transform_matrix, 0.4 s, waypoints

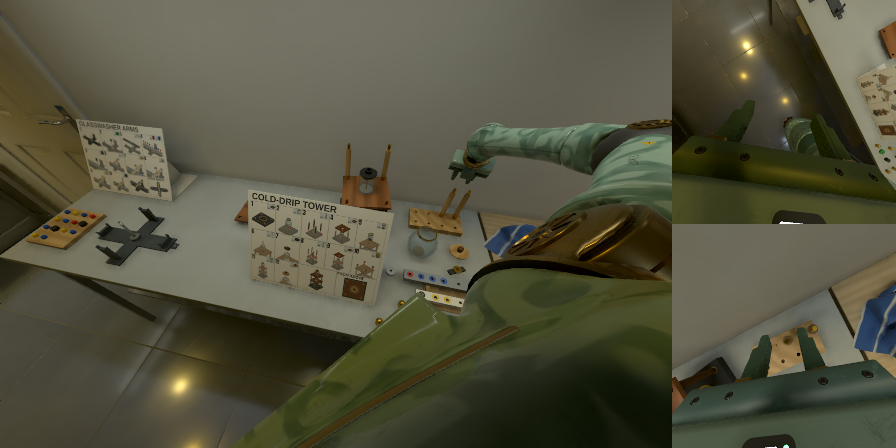R 344 -766 214, 22 -42 -88, -89 -46 -1, 37. L 335 393 501, 37 0 -93, -2 -100 0, 78. Base. Head -36 49. Camera 95 -47 691, 53 -39 -75, -59 -80 0
right matrix: 0.399 -0.890 0.219 0.344 -0.786 -0.455 -0.418 -0.766 0.472 -0.005 -0.882 0.214; gripper: 0.037
left matrix: 0.928 -0.015 0.372 0.335 -0.015 -1.000 -0.002 0.393 0.372 -0.004 -0.928 0.501; gripper: 0.078
base: 0.000 0.000 0.000
head: -0.635 0.852

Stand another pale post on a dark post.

right matrix: 0.403 -0.888 0.220 0.344 -0.784 -0.459 -0.418 -0.765 0.472 -0.004 -0.882 0.133
